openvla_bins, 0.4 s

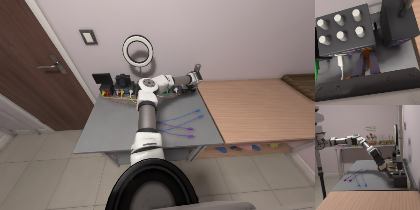R 230 -125 872, -4 18 98, 100 -5 5, 12. Base. Camera 1411, 0 -67 -74

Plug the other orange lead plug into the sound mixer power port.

128 128 128 128 128 128 53 128 128 128
